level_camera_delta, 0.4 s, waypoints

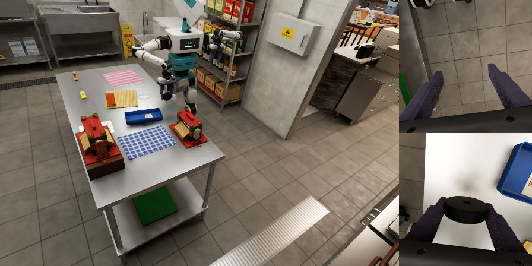R -169 894 1503, 1 100 -1, -84 0 -54, 67. L 206 739 1891, 0 100 0, 84 0 55, 80. Base. Camera 1005, 6 63 77, 99 -10 0

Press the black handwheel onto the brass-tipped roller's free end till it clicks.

R500500499500500501490 L500500500 B555500500
